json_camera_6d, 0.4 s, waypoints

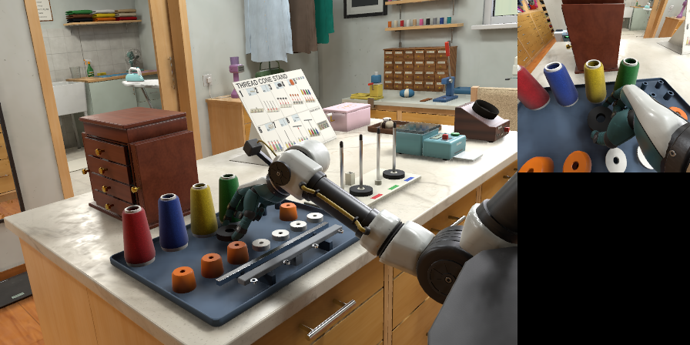R -56 116 953, -49 87 5, -35 -25 90, 34, tips 15 13 124, 15 80 125, 6 44 68, -10 40 60, -21 39 55. Base. Camera 416, -7 -95 -29
{"arm": {"position": [-0.056, 0.116, 0.953], "rotation": [-0.797, -0.424, -0.429, -0.353, -0.250, 0.902], "gripper": 0.034, "thumb": [0.015, 0.013, 0.124], "index": [0.015, 0.080, 0.125], "middle": [0.006, 0.044, 0.068], "ring": [-0.010, 0.040, 0.060], "little": [-0.021, 0.039, 0.055]}, "base": [0.000, 0.000, 0.000]}

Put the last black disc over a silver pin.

{"arm": {"position": [0.003, 0.055, 0.982], "rotation": [-0.846, -0.482, -0.230, -0.098, -0.283, 0.954], "gripper": 0.020, "thumb": [0.016, 0.028, 0.122], "index": [0.016, 0.065, 0.123], "middle": [0.006, 0.044, 0.064], "ring": [-0.010, 0.041, 0.058], "little": [-0.021, 0.040, 0.052]}, "base": [0.000, 0.000, 0.000]}
